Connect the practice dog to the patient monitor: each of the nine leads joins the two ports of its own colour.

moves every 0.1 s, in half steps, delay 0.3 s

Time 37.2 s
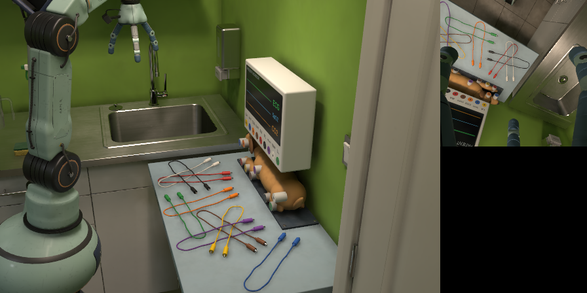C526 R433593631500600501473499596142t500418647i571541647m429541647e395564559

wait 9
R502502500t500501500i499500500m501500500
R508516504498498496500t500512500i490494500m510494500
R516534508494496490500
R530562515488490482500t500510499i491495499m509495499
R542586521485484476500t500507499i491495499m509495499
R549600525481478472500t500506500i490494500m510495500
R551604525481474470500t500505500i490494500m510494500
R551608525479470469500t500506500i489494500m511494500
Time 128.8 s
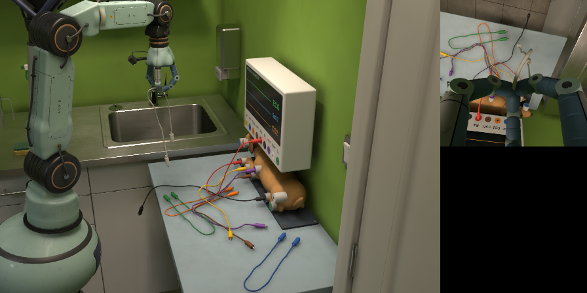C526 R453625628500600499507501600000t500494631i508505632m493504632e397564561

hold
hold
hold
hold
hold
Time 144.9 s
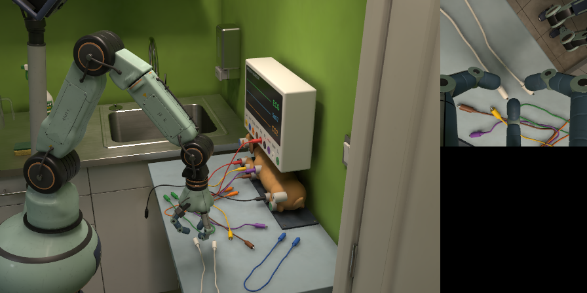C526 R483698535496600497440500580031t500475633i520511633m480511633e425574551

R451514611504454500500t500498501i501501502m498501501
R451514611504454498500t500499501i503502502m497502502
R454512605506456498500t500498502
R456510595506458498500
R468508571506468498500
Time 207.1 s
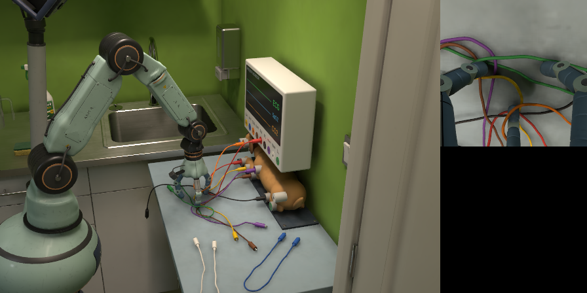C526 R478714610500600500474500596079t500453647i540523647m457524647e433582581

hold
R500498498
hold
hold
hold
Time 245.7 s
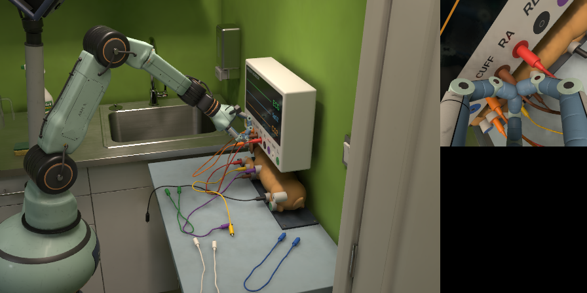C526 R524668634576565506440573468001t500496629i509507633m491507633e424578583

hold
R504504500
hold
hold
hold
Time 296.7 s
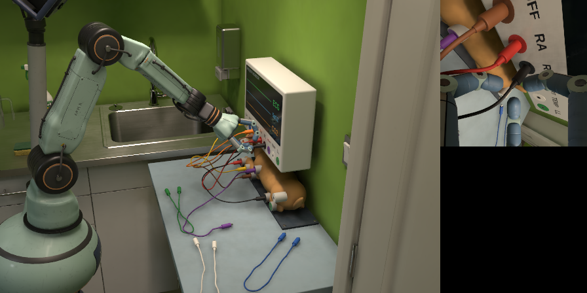C526 R526667614579562503546444431027t500477632i518511633m482510633e420573574

R512504414494474510500t500503500
R526530405494468514500
R528552403494468516500
R528566405496468516500
R530574407500468516500
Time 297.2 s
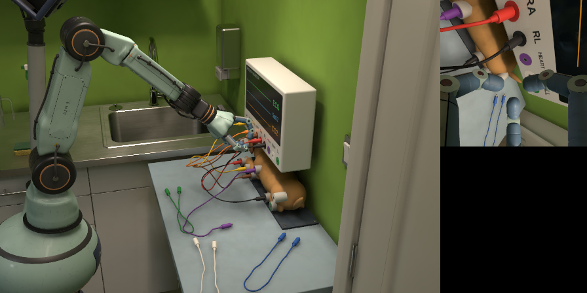C526 R523661601575565511557444440026t500479632i518511633m482510633e412568565

R532576409502468518500
R530582407504466518500
R530580407506464516500
R532578409508462516500
R530576411506460514500
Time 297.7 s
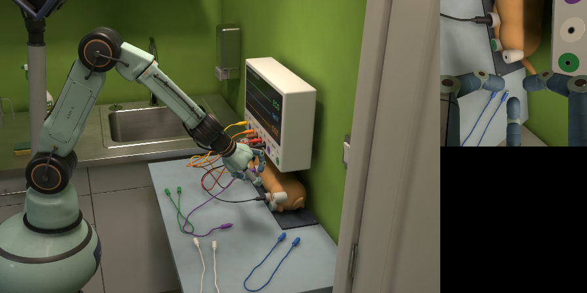C526 R531679575558576530581454463025t500479632i518511633m482510633e428575557

R526572415506462512500
R516556434506470508500
R509536458502480506500
R505518478500490502500
hold
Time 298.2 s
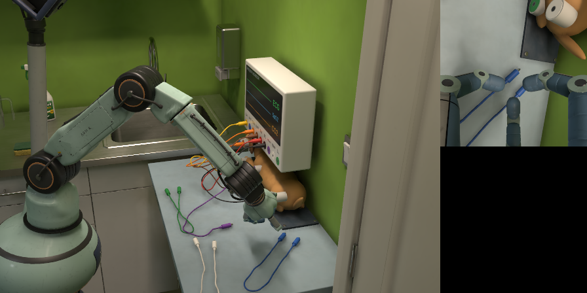C526 R538701551531580551594468493025t500479632i518511633m482510633e453597539

hold
hold
hold
hold
R504504510500506500500
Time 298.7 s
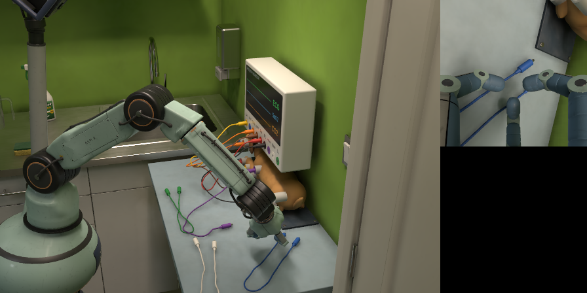C526 R539706545524580555595470502025t500479632i518511633m482510633e457604535

R507508522500510500500
R513516534500514500500
R519524536500516500500
R525532529500512500500
R528538521500508500500
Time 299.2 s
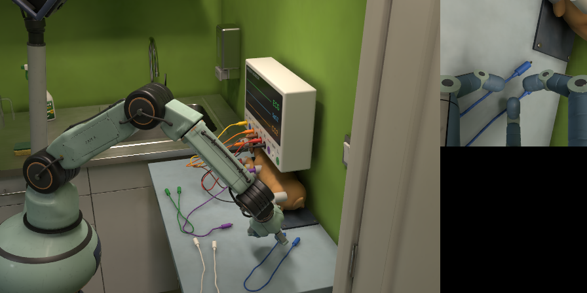C526 R541707548527580554595470497025t500479632i518511633m482510633e458604536

R522536513
R514528506t500504500i496497500m504498500
R506518502
R502512500t500504500i495497500m505498500
Rt500504501i495497500m504497500
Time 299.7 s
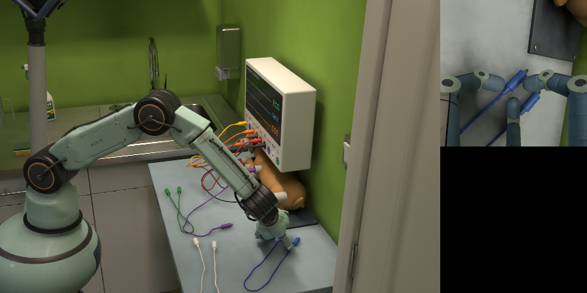C526 R547716554531580551595470489025t500480632i518510633m482510633e462609539

Ri495498500m504497500
R500508498t500504501i499500500m504497500
Rt500499500m504497500
Rt500501498i497497498m502498498
Rt500503497i493495495m504497495
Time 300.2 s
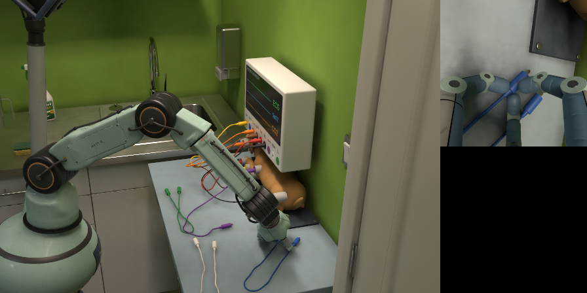C526 R547717554531580551595470489012t500486633i512508633m488507633e463611539

R496504500i493496496m504497496
R494498498i495497498
R490488498t500502499i497499500
R484478498i500500501m502498498
R480468496t500501500i501501502
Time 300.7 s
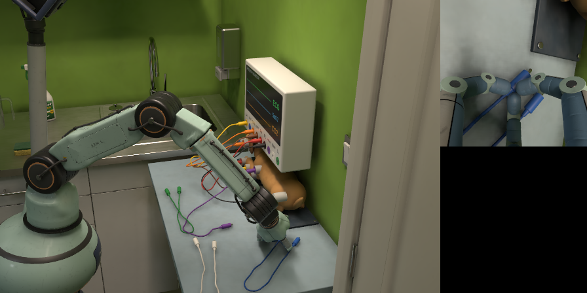C526 R547717554531580551595470489007t500488631i510506630m490506632e463611539

R478464493i499500500m501499500
R482470496
R488482498m501498500
R496492498t500502499
Ri499499500
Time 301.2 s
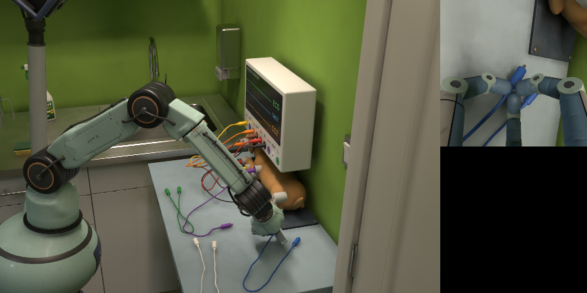C526 R542710553531580551595470489006t500488632i509505631m491505631e459604539

hold
Rm502498499
R498496500t500502499i499499499m503498498
R496482504498502504500t500504498i497498498m505497496
R492466508496504508500m506497496
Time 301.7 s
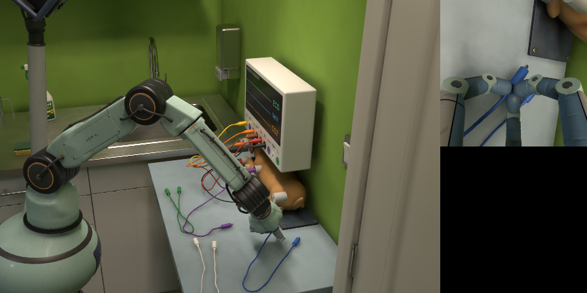C526 R541709552531580551595470489004t500488632i507504631m491505632e457602539

R480444520492508514500t500505498i496498498m506496496
R463426531488512520500t500506497i495497497m508495495
R449420545483512524500t500507496i494497496m509494493
R439428555481512524500t500508495i493496495m511493492
R434438564479514522500t500509494i491495494m512492490
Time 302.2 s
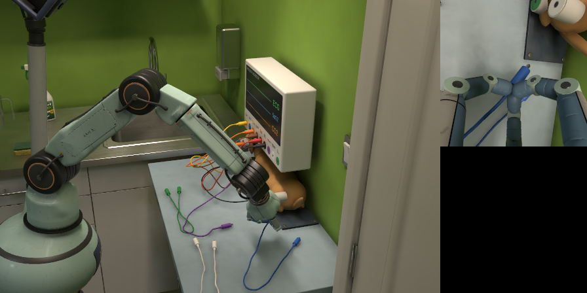C526 R538699555527585546596477486002t500489632i506503630m492505632e453596542

R432444572478512519500t500510493i490494493m514491489
R430450578476510517500
R430456580474510513500
R430462582474510507500t500511492i490495492
R432468584474508501500
